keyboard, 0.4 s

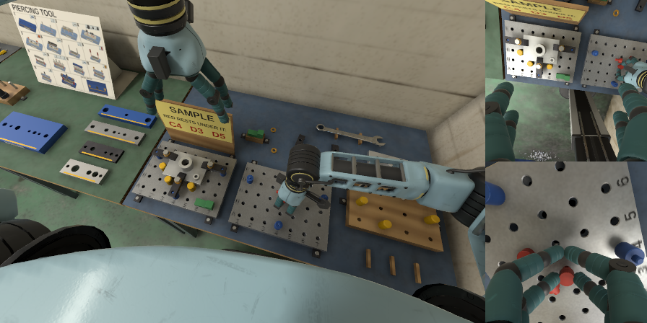R 143 585 184, 6 100 -5, -61 0 -79, 0, tips 19 -10 127, 19 6 126, -19 16 130, -19 -15 130. L -95 259 261, 0 100 0, 99 0 -15, 112, tips 19 66 131, 19 -66 131, -19 -66 131, -19 66 131. Base. Camera 634, 0 87 49, 100 0 0

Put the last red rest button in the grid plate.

R> f8 thumb 0 -9 5 index 0 13 8 middle 0 12 7 ring 0 -12 8
